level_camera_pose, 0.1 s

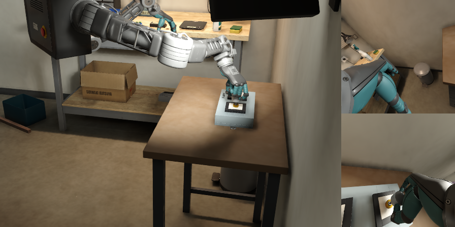R 268 648 1524, -1 100 0, 57 0 -82, 17, tips 16 24 107, 18 68 107, 7 44 63, -10 42 56. L -19 553 2159, 0 100 0, -82 0 -57, 96, tips 15 12 123, 21 -106 124, 4 -106 125, -13 -107 122. Base. Camera 740, 0 42 91, 100 -1 0
R567662631499600500557500418017t500500500i500500500m500500500r500500500 L495638790500600500418500443096t500500500i500500500m500500500r500500500 B500500500

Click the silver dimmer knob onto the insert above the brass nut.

R567664633500600500557500418002t501511496i502489495m500501499r500501499
